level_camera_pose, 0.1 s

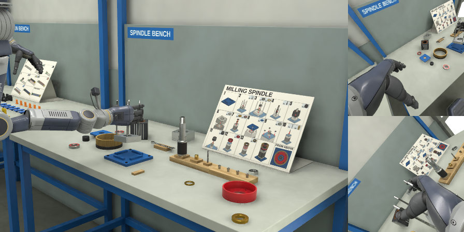R -179 330 1605, 8 2 100, 100 0 -8, 82, tips 14 -1 124, 20 103 125, 3 89 125, -13 94 121, -28 103 103. L -676 229 1910, 18 94 -29, -86 0 -51, 96, tips 15 12 123, 21 -106 124, 4 -106 125, -13 -107 122, -28 -104 102. Base. Camera 1382, 0 22 98, 100 -1 0
R455583651508502600600500492082t500500500i500500500m500500500r500500500l500500500 L331557728518594471414500449096t500500500i500500500m500500500r500500500l500500500 B500500500

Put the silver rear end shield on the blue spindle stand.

R456583650508502600600500492067t500536499i500481503m501484499r501490501 L331557727518594471414500449096
